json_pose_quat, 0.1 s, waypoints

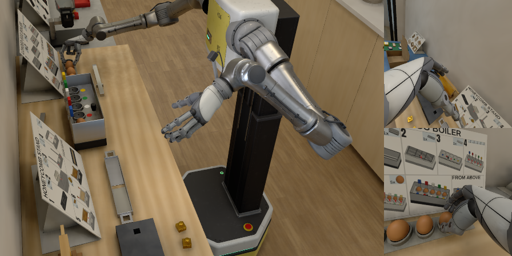R 658 -578 59, 30 37 -88, 86 -51 7, 36, tips 14 24 134, 26 76 135, 7 76 135, -11 43 71. L 428 477 495, 74 -36 -56, -41 -91 5, 104, tips 9 10 133, 25 -112 135, 6 -113 135, -11 -113 131. Base. Camera 694 1385 1267, -26 -72 -65, -95 29 6
{"right": {"position": [0.658, -0.578, 0.059], "rotation": [0.090, -0.837, -0.488, -0.230], "gripper": 0.036, "thumb": [0.014, 0.024, 0.134], "index": [0.026, 0.076, 0.135], "middle": [0.007, 0.076, 0.135], "ring": [-0.011, 0.043, 0.071]}, "left": {"position": [0.428, 0.477, 0.495], "rotation": [0.118, 0.866, -0.174, 0.453], "gripper": 0.104, "thumb": [0.009, 0.010, 0.133], "index": [0.025, -0.112, 0.135], "middle": [0.006, -0.113, 0.135], "ring": [-0.011, -0.113, 0.131]}, "base": [0.000, 0.000, 0.000]}

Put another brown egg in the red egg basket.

{"right": {"position": [0.658, -0.578, 0.053], "rotation": [0.087, -0.839, -0.487, -0.229], "gripper": 0.028, "thumb": [0.015, 0.028, 0.134], "index": [0.026, 0.071, 0.135], "middle": [0.007, 0.071, 0.135]}, "left": {"position": [0.427, 0.477, 0.495]}, "base": [0.000, -0.001, 0.000]}
